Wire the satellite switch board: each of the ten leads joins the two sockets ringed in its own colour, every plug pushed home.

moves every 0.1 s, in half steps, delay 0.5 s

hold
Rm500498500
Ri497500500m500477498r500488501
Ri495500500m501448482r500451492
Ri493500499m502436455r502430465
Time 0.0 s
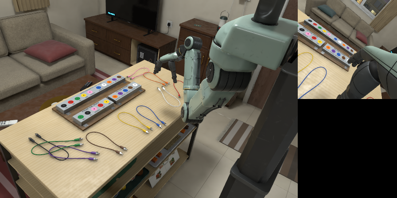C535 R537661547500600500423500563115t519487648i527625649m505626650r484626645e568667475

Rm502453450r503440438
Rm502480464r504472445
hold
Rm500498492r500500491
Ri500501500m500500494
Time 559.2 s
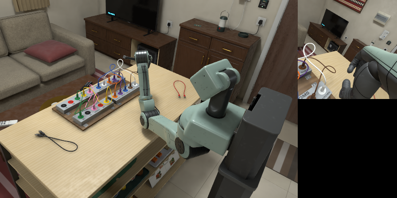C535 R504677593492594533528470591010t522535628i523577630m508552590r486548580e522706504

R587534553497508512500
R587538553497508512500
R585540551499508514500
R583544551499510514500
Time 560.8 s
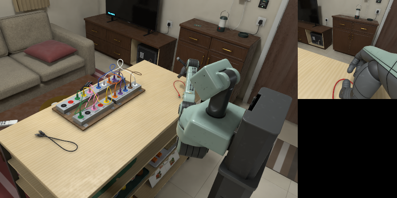C535 R579711639462587531558497581010t522535628i523577630m508552590r486548580e574695515

hold
hold
hold
R498500500
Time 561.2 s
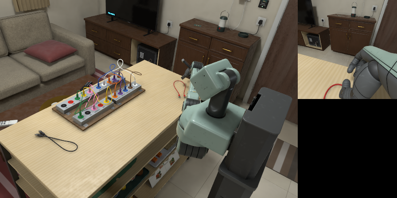C535 R585714643461586533561497579010t522535628i523577630m508552590r486548580e577691516

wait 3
R492516504
R483534509
R481542513
R483540511
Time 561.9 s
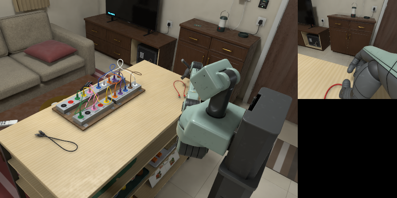C535 R585714643461586533561497579010t522535628i523577630m508552590r486548580e577691516

R490532505
R496524504
R498520502
R500518500
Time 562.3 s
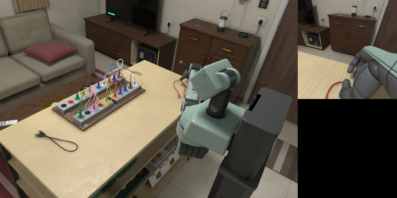C535 R582719644461586533561497579010t522535628i523577630m508552590r486548580e576692516

R500512500
R500510500
hold
Rt499501501i500498500
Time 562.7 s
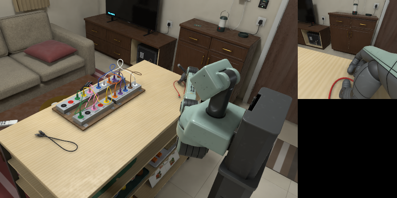C535 R580726646461586533561497579010t522535628i523577630m508552590r486548580e574692516

Rt499504501i500495500
hold
Ri501495500
R500508500500500500500i501495500
Rt499502500i501495500
Ri500495500
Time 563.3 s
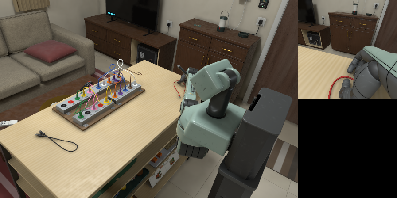C535 R580727646461586533561497579010t523536628i523577630m508552590r486548580e574692516

Rt499503500i500495500
R502508500t499503501i501495500
Rt499504501i501496500
Rt499504501i501495499
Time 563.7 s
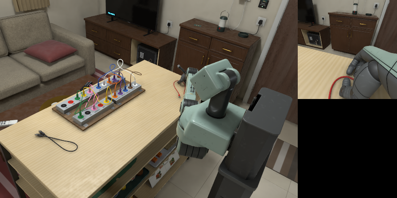C535 R580727646461586533561497579003t523539628i524571631m508552590r486548580e574692516

Rt498504501i500496499
Rt498504500
R500502500t498504500
R502494500t499505500
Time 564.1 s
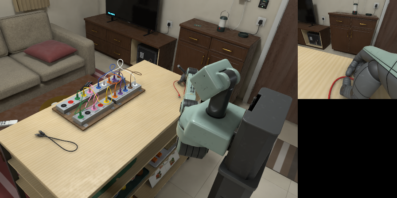C535 R580727646461586534561497579000t524542628i525565631m508552590r486548580e574693516

R502484500t499502499
R500474500t499504497i501494496m500500497r500500498
R500470500i501494496m500499496r500500496
R500472500t499503498i501495497
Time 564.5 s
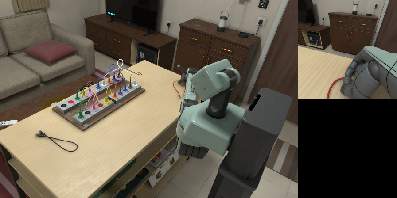C535 R580727646461586534561497579000t523545629i525562631m508552590r486548580e574693516

R500482500m500500496r500500496
Rm500500496r500500497
Rr500501497
Rm500501497r500501498
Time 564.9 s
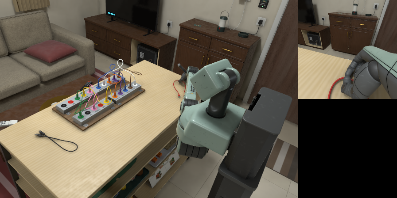C535 R580724646461586533561497579000t523546629i525562632m508552589r486549579e574692516

hold
hold
hold
R502500498
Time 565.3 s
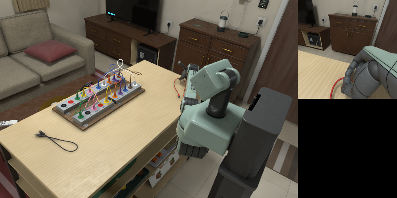C535 R580720646461586533561497579000t523545629i525562631m508552584r487549574e574690517

hold
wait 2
R499482490
R497460478
R496434464498498498500
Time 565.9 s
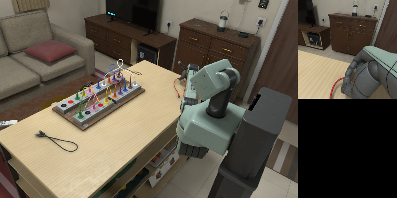C535 R581720646461586533561497579000t523545629i525562631m508553581r486550572e575690517

R496418456496498496500t499504498i501495497m500500499r500501499
R497412452496498496500t499505497i501494496m500500498r500501498
R495412452496496496500m500500497r500501497
R497412452t500506497i502493496m500500497r500501497
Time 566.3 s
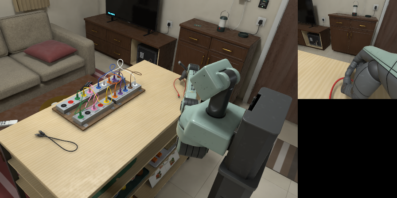C535 R580719645461586533561497579000t523545629i525562631m508553581r486550572e575692516

R497414454496498498500t500507496i502492495m500501497
R496430462496498498500r500501498
R497450474498498498500
R499476488498498498500
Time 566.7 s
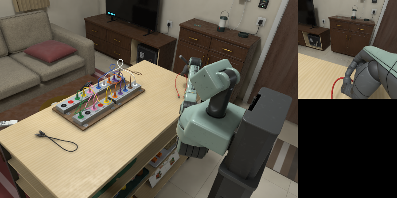C535 R580703636463587532560496580000t523545629i525562631m508553580r486550571e574695515

R500490496t499506497i500494496
Rt499504498i500495497
Ri500496497m500499502r500499502
Rm500499503r500499503
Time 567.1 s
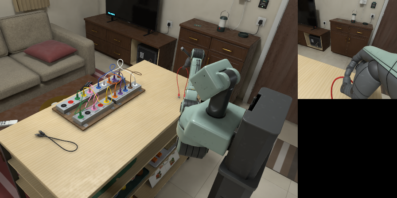C535 R579685626464588530559496581000t524545629i527562631m508554576r486551568e575692516

Rt499504498m500499503r500499503
R500502500m500500502r500499502
hold
Rm500500501
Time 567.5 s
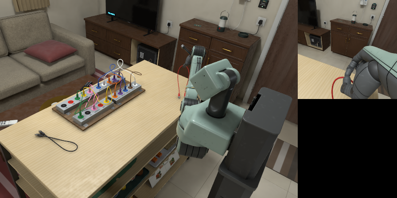C535 R579682624465589530558496581000t524545629i526562631m508554576r486552567e575691516

Rr500500501e500498498
hold
Re500498496
Re498496496
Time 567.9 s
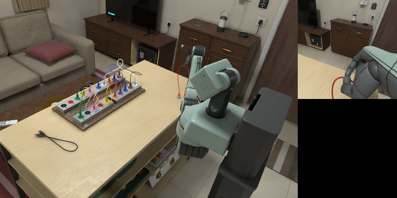C535 R579682624465589529558496581000t524545629i526562631m508553579r486551571e575691516

Re498494494
Re498496494
Re498496494
Re498494494
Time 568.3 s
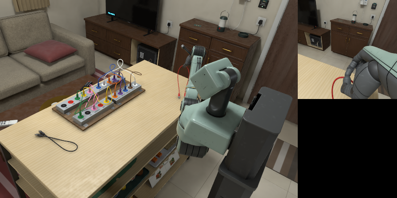C535 R579682624465589529558496581000t524545629i526562631m508553580r486550572e575691516

Re498492494
Re498492492
Re498492492
Re498490492
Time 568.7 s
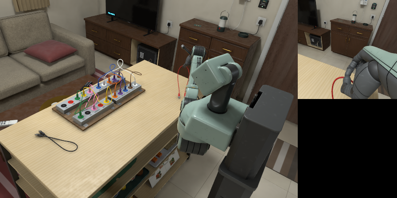C535 R579682624465589529558496581000t524545629i526562631m508553580r486550572e574689515

Re499490490
Re499488490
Re499488490
Re499488490
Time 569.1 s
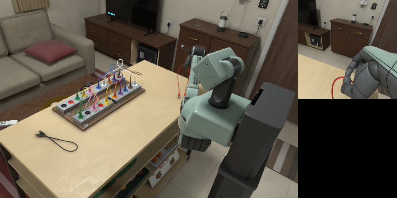C535 R579682624465589529558496581000t524545629i526562631m508553580r486550572e574688514

Re499486490
R500502500e499486488
Re499484488
Re499484488
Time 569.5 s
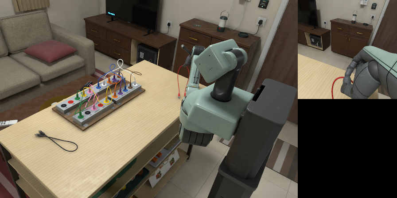C535 R579682624465589529558496581000t524545629i526562631m508553580r486550572e574685512

Re499484488
Re499482488
Re499482488
Re499482488
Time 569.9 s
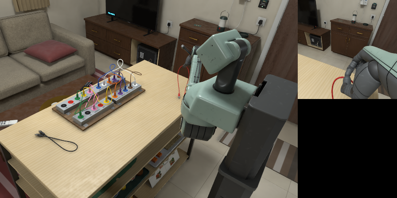C535 R579682624465589529558496581000t524545629i526562631m508553580r486550572e574681509

Re499482488
Re499480488
Re499478488
Re499478488
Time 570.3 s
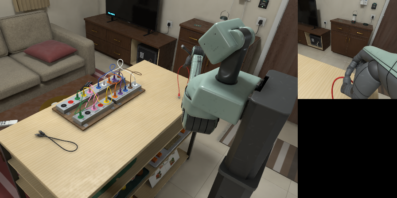C535 R579683624465589529558496581000t524545629i526562631m508553580r486550572e573678507

Re499478488
Re499478488
Re499478488
Re499476490
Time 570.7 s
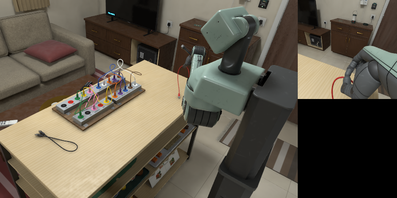C535 R579682624465589529558496581000t524545629i526562631m508553580r486550572e573674505

Re499474490
Re499474490
Re499474490
Re499474490
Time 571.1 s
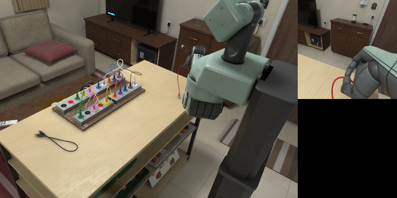C535 R579683624465589529558496581000t524545629i526562631m508553580r486550572e573669502

Re499474490
Re499472490
Re498470492
Re498470492
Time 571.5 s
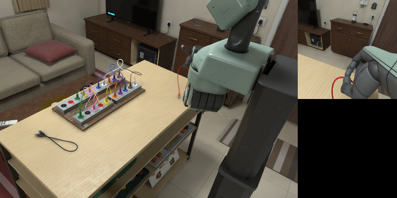C535 R579683624465589529558496581000t524545629i526562631m508553580r486550572e572663500

Re498470492
Re498470492
Re498470494
R500498498e498468494
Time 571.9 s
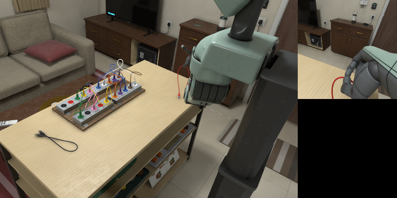C535 R579683624465589529558496581000t524545629i526562631m508553580r486550572e572657498

Re498466494
R500498500e498464496
Re498464496
Re498470498
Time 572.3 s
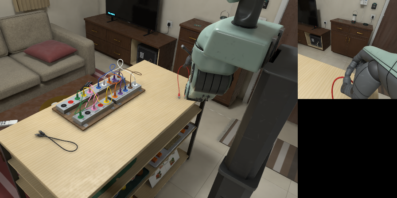C535 R579683624465589529558496581000t524545629i526562631m508553580r486550572e572650497

Re500474498
Re500478498
Re500478498
Re500480498
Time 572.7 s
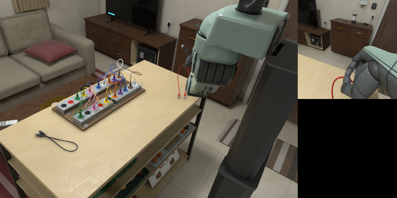C535 R579682624465589529558496581000t524545629i526562631m508553580r486550572e571642496

Re500482500
Re500484500
Re500486500
Re500488500
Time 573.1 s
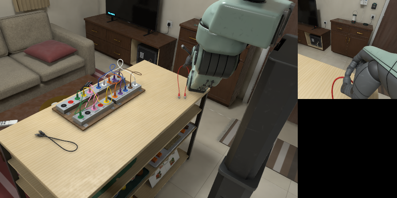C535 R579682624465589529558496581000t524545629i526562631m508553580r486550572e571636496

hold
R500496500e500492500
Re500492500
hold
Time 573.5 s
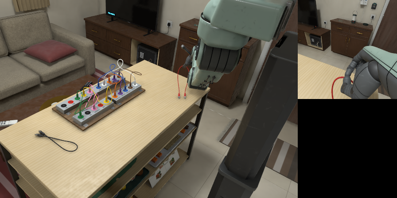C535 R579682624465589529558496581000t524545629i526562631m508553580r486550572e571632496

hold
hold
hold
R498500500
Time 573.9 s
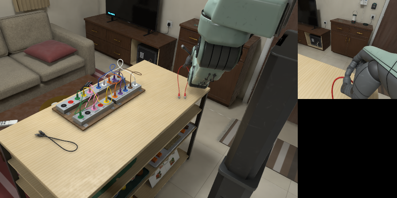C535 R579682624465589529558496581000t524545629i526562631m508553580r486550572e571630496

R498502500e500490500
Re500478500
Re502470502
R502498498e502468502
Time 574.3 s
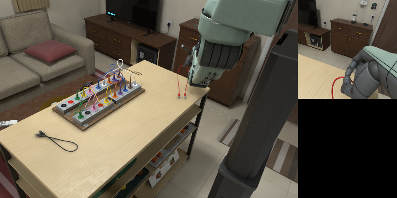C535 R579682624465589529558496581000t524545629i526562631m508553580r486550572e571629496

Re502470502
R500498500
hold
hold
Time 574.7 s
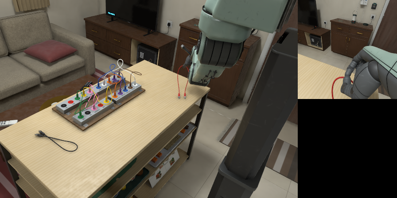C535 R579682624465589529558496581000t524545629i526562631m508553580r486550572e571627496

hold
hold
R501488488
R499476474498500500500
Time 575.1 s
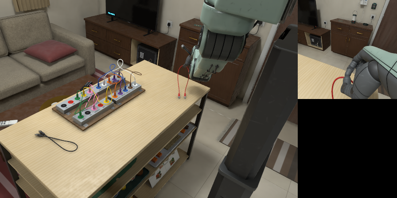C535 R579682624465589529558496581000t524545629i526562631m508553580r486550572e572621497

R496468462498500498500
R491462455498498498500i501495497r500500499
R487458449498498498500t499505497i501494496m500500498r500500498
R483454445498498496500t499506497i501493496m500501497r500501497
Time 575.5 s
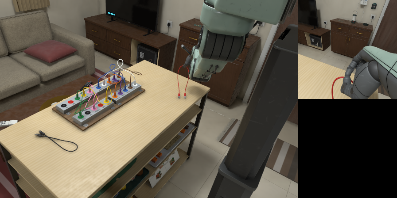C535 R579682624465589529558496581000t524545629i526562631m508553580r486550572e572621497

R477452441
R466448434498498498500t499507496m500501498r500501498
R456446429496498496500i501493495m500500498
R444448427496496496500
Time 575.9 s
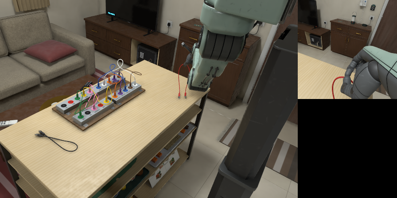C535 R578675615466590528558496581000t524545629i526562631m508553580r486550571e570630489

R436454426r500500499
R432464428498496498500
R428472428496496496500
R426482426
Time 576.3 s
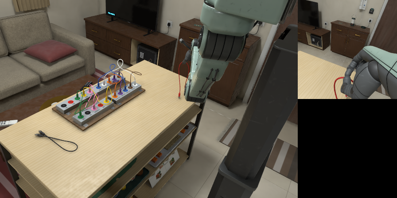C535 R572664602468591528558495582000t524545629i526562631m508554577r486551568e567639478

R426492424496498498500
R426498424494498498500
R424502424494496498500
R424504426494496498500
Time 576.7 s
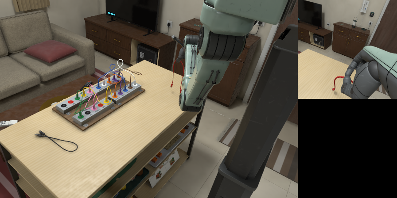C535 R559654586471592527556494583000t523545629i525562631m508554576r486551567e561645468

R426504426494496498500
R426502424496496498500
R426502424496496498500
R424502424496494498500
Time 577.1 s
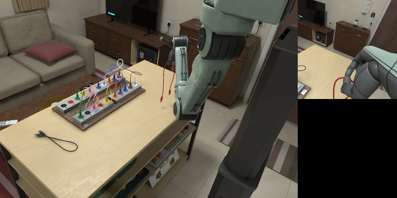C535 R543653569472593524555495583000t523545629i525562631m508554576r486551567e555650458

R424502424496494498500
R426502424496494500500
R426502424496494500500
R426504424496494500500
